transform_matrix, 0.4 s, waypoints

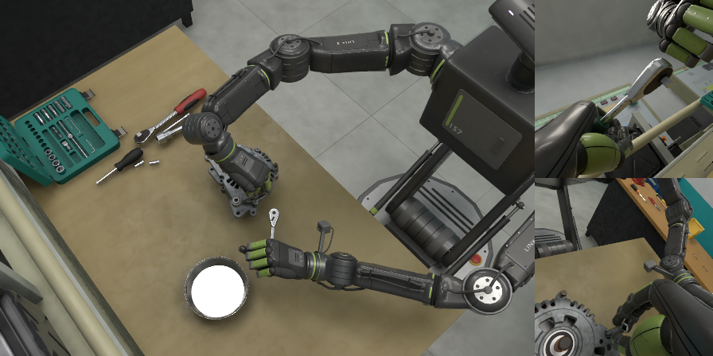R 527 -271 901, 1 -1 -100, -44 90 -1, 6, tips 16 36 124, 24 58 125, 6 57 124, -10 43 56, -22 42 51. L 666 -145 913, 74 -58 -34, -22 27 -94, 0, tips 26 -67 106, 21 -44 62, 5 -40 64, -10 -36 59, -18 -33 50. Camera 855 181 1968, -30 -37 -88, -76 65 -1
right matrix: -0.897 -0.442 0.009 0.527 -0.442 0.897 -0.012 -0.271 -0.003 -0.015 -1.000 0.901; gripper: 0.006; thumb: 0.016 0.036 0.124; index: 0.024 0.058 0.125; middle: 0.006 0.057 0.124; ring: -0.010 0.043 0.056; little: -0.022 0.042 0.051
left matrix: -0.637 -0.215 0.740 0.666 -0.767 0.275 -0.580 -0.145 -0.079 -0.937 -0.340 0.913; gripper: 0.000; thumb: 0.026 -0.067 0.106; index: 0.021 -0.044 0.062; middle: 0.005 -0.040 0.064; ring: -0.010 -0.036 0.059; little: -0.018 -0.033 0.050

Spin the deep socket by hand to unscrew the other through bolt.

right matrix: -0.933 0.359 0.014 0.526 0.359 0.933 -0.010 -0.272 -0.016 -0.004 -1.000 0.901; gripper: 0.019; thumb: 0.016 0.029 0.124; index: 0.024 0.065 0.125; middle: 0.006 0.064 0.125; ring: -0.010 0.041 0.064; little: -0.021 0.039 0.057
left matrix: -0.637 -0.217 0.739 0.665 -0.767 0.276 -0.580 -0.146 -0.078 -0.936 -0.343 0.913; thumb: 0.027 -0.084 0.091; index: 0.020 -0.040 0.062; middle: 0.005 -0.040 0.063; ring: -0.012 -0.038 0.057; little: -0.016 -0.036 0.049
